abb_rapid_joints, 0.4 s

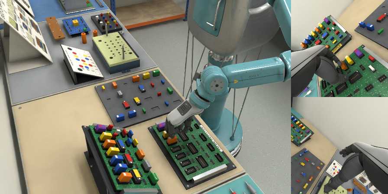R joints 123 2 -87 89 -101 92 -94, 465 68 394, 0 0 -100, 100 0 0, 96, tips 15 -12 123, 21 106 124, 4 106 125. L joints 40 68 -48 95 57 -50 27, 496 422 58, -9 -1 -100, -100 1 9, 19, tips 15 -22 124, 16 -68 124, 6 -43 74. Torso joints 330. Base. Camera 868 944 780, -32 -67 -67, -91 42 1
T_ROB_R: MoveAbsJ [122.7,1.8,-87.2,88.6,-100.6,92.2,-93.7], vmax, fine, tool0;
T_ROB_R: g_MoveTo 96.0;
T_ROB_R: Set_thumb [15.0,-12.0,123.1];
T_ROB_R: Set_index [21.2,105.6,124.3];
T_ROB_R: Set_middle [4.0,106.3,125.3];
T_ROB_L: MoveAbsJ [39.5,68.3,-47.9,94.8,57.3,-50.2,26.7], vmax, fine, tool0;
T_ROB_L: g_MoveTo 18.7;
T_ROB_L: Set_thumb [15.2,-22.0,124.4];
T_ROB_L: Set_index [15.9,-68.1,124.0];
T_ROB_L: Set_middle [6.4,-43.2,73.8];
Set_torso [329.5];
Set_base [0.0,0.0,0.0];

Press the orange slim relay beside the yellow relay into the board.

T_ROB_R: MoveAbsJ [122.6,1.4,-87.3,87.6,-100.6,92.1,-94.3], vmax, fine, tool0;
T_ROB_L: MoveAbsJ [33.5,69.5,-47.8,96.2,49.0,-41.2,33.2], vmax, fine, tool0;
T_ROB_L: g_MoveTo 21.5;
T_ROB_L: Set_thumb [15.3,-21.3,124.4];
T_ROB_L: Set_index [14.2,-75.4,126.5];
T_ROB_L: Set_middle [5.8,-43.2,73.7];
Set_torso [328.5];
